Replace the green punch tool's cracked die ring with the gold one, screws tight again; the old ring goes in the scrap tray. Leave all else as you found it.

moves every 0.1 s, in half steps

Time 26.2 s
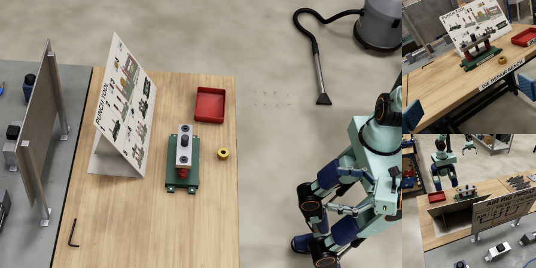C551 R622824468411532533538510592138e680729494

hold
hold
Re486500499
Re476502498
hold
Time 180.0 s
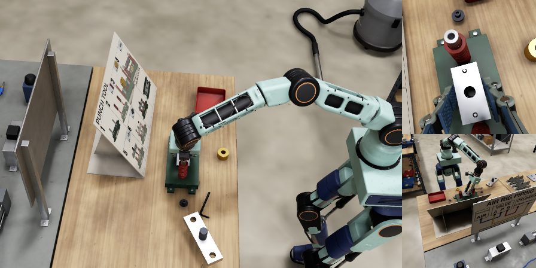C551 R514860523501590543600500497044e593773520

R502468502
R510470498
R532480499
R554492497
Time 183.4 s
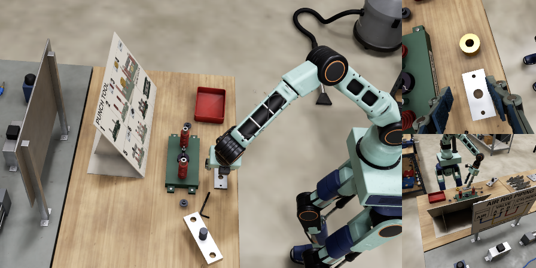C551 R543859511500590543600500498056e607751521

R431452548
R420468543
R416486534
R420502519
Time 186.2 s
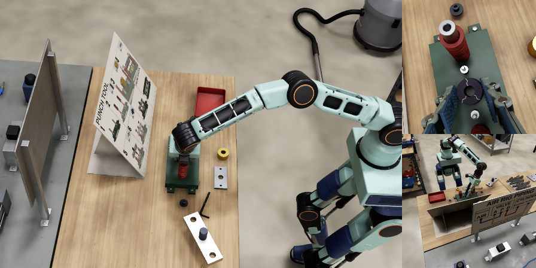C551 R514865522501590543600500498039e592776520

hold
hold
R498500500
hold
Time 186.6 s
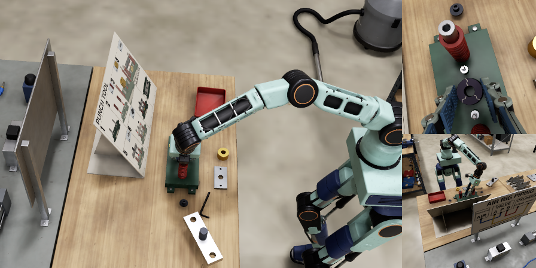C551 R514865522501590543600500498039e592775520

hold
R498486500
R498474500
R500462500
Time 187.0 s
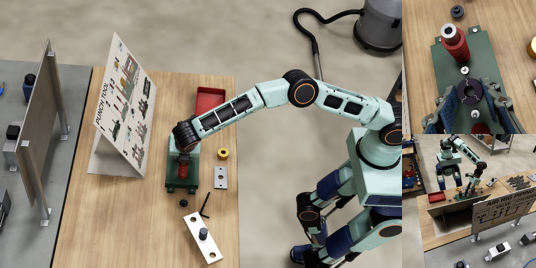C551 R514863522501590543600500498039e593774520

R500456500
R502438500
R500420502
R506408513
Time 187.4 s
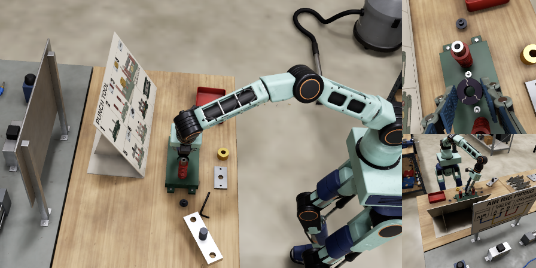C551 R514850523500590543600501498039e595769520

R513406530500498498500
R522424557500494498500
R529452580500490500500e543438562
R534480594498486500500e550440571
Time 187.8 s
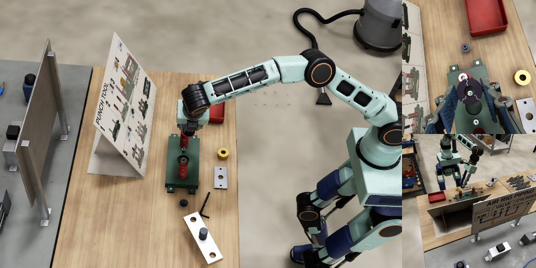C551 R518834534499590543600500502039e603757528

R537496599498484498500e551448565
R537504599500482498500e552456558
R537506599500482500500e551460554
R537508601500480500500e553464552
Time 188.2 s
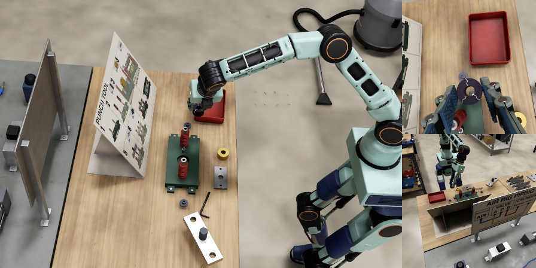C551 R526835556493591541599500516039e614746541

R537510601500480500500
R537514599500480500500
R536518597502480500500
R533530592502482500500
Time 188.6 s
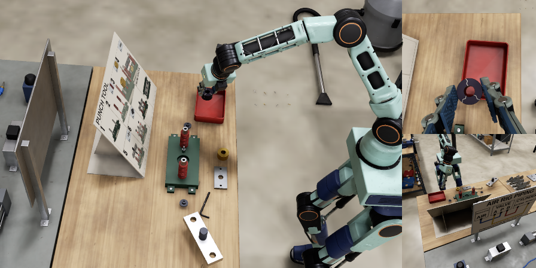C551 R534838577487591540595500531039e625741551

R529546580502484500500
R518562550502488500500
R507566519500492500500
R500556502500494500500
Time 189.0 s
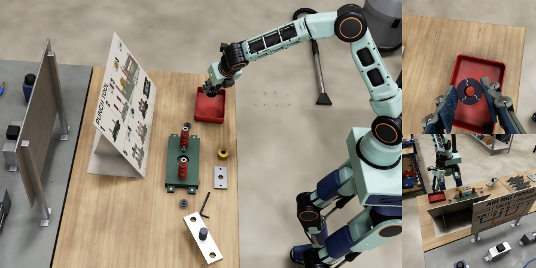C551 R539850589483591539592500540039e627743557

R498538498
R500518498500498502500e495508507
hold
hold
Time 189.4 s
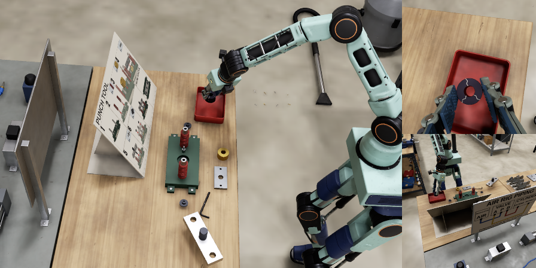C551 R539856589482590539591500542039e625744558

hold
hold
hold
R502520500
R502542498
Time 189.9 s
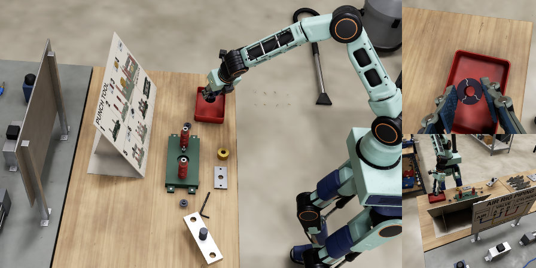C551 R539857589482590538591501542039e625745558

R502550498
R504542497502500498500
R504528499
R502518500
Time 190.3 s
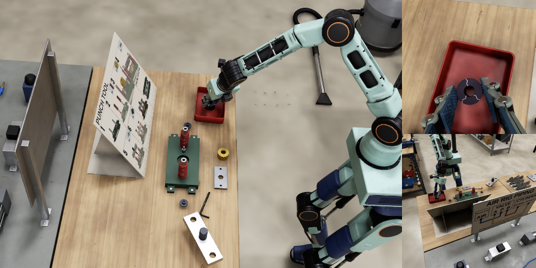C551 R539866588483590539591499542039e621749558

R500508500
hold
hold
R500504500500500500516
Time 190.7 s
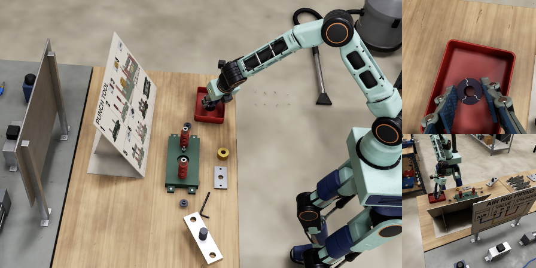C551 R539867588482590539591500542039e620749558

hold
hold
R500500500
hold
hold
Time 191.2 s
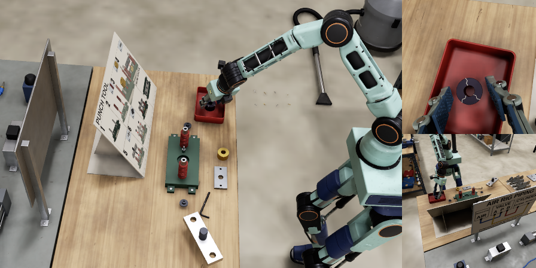C551 R539868588482590539591499542056e620749558

hold
hold
R500476500
R500450498498500500508
R504424489
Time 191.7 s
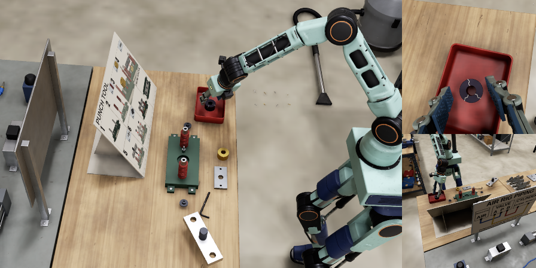C551 R539860588482591539591500542058e622747558

R508418474500498500500
R515432445500494500500
R523454417500492500500e533462466
R527470402500488498500
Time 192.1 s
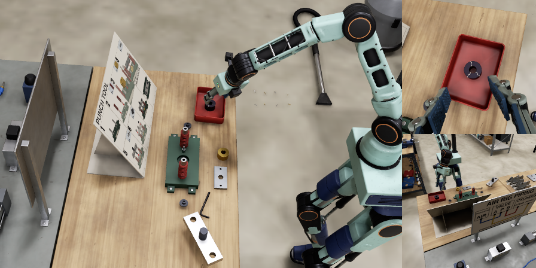C551 R542848577480590538589501545064e631738552

R528478400500484498500
R528480398500480498500
R528480400500478498500
R528480400500474498500
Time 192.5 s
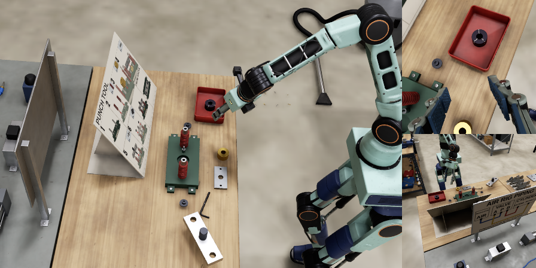C551 R549842552475590535580500560064e637731543

R526484400500470500500
R523500403500470500500
R518520414500472498500
R508544448498476498500
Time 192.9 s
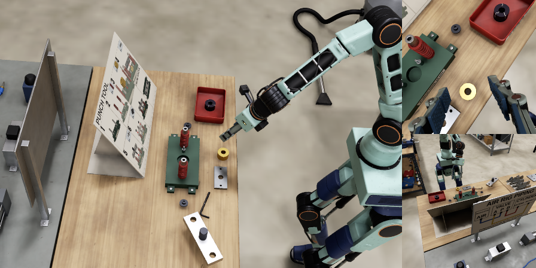C551 R553844533468590529565499576064e642727536

R497560484498482498500
R494558503498488498500e465520522
R492542503498492500500
R498520502500496500500
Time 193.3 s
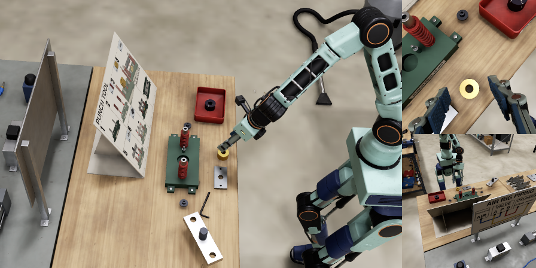C551 R552855533466591525559500581064e636730539

hold
hold
hold
hold
R496518501
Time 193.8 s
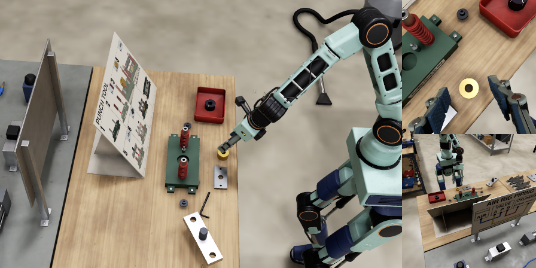C551 R552855532466591525559499581064e635731539

R492536499
R491542497498500502500
R494538499
R496530501
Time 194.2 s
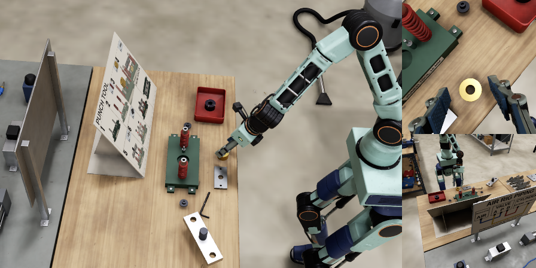C551 R551863532465591525559500581064e629734539

R496524501
R496522503
R498518500
R498510500
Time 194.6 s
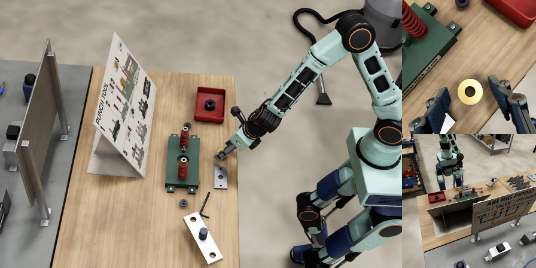C551 R550868532465591524559501581064e625737539

hold
hold
R500500500500500500460
R500500500500500500460
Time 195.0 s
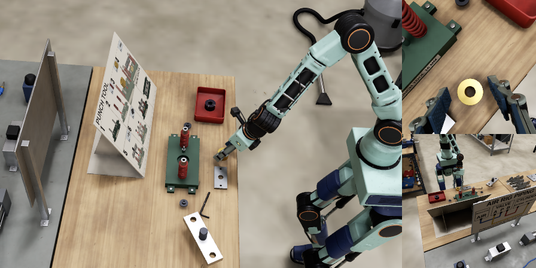C551 R550868533465590524559501581063e625737539

R500500500500500500460
R500500500500500500460
R500500500500500500460
hold
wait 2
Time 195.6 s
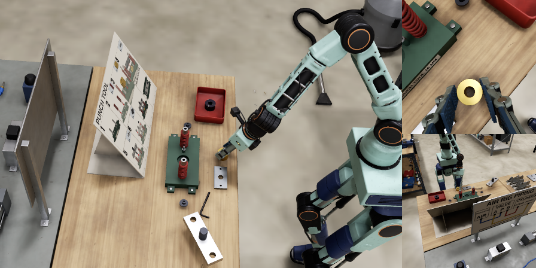C551 R550868533465590524559501581039e625737539

R500486500
R496470499
R481458495498508498500
R462454488493518497500
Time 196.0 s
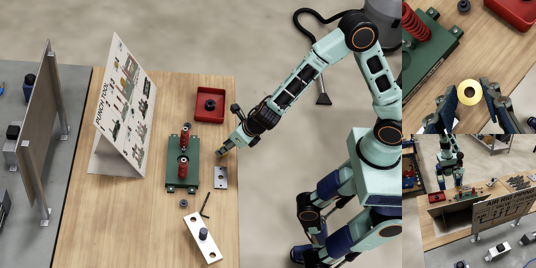C551 R548863532466591525560501580038e627735540

R443444483489532496500
R432436481487542496500
R430432479487546496500
R432434479489550496500e452538494
